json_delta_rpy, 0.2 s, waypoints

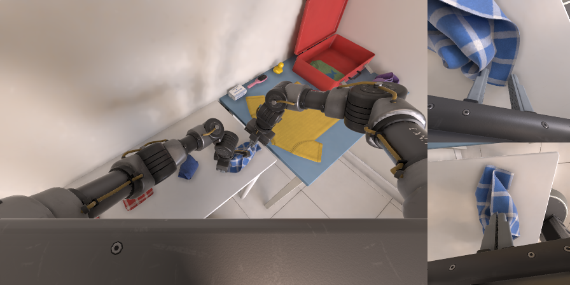R 529 -172 846, -4 14 -99, -69 -72 -7, 2. L 451 -47 775, 0 0 -100, -97 26 0, 34. Base. Head 0 60. Camera 117 0 1571, 50 0 -87, 0 -100 0

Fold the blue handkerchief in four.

{"right": {"position": {"x": 0.1, "y": -0.4, "z": 0.3}, "rotation": {"roll": 0.1, "pitch": 0.0, "yaw": -0.6}, "grip": 0.00}, "left": {"position": {"x": 0.2, "y": -0.4, "z": -0.5}, "rotation": {"roll": 0.0, "pitch": 0.0, "yaw": 0.1}, "grip": 0.35}}
